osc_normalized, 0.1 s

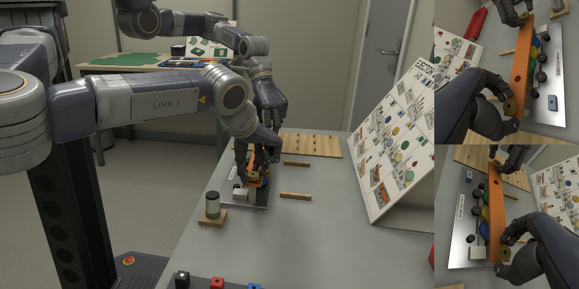R 467 -120 83, 0 -1 -100, 46 89 -1, 34, tips 15 22 124, 24 71 125, 6 72 125, -10 41 64, -21 38 58. L 468 119 84, 0 0 -100, -55 83 0, 35, tips 15 -22 124, 24 -72 126, 6 -72 125, -10 -40 65, -21 -39 59. Base. Camera 545 -718 426, -22 88 -42, 97 24 -2

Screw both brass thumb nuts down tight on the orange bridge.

[0.004, -0.002, 0.000, 0.007, 0.003, 0.247, 0.28, 0.000, 0.000, 0.000, 0.000, 0.000, 0.000, 0.000, 0.000, 0.000, 0.000, 0.000, 0.000, -0.001, 0.006, 0.004, -0.007, -0.004, 0.003, 0.001, 0.014, 0.251, 0.27, 0.000, 0.000, 0.000, 0.000, 0.000, 0.000, 0.000, 0.000, 0.000, 0.000, 0.000, 0.000, 0.000, 0.000, 0.000, 0.000, 0.000, 0.000]
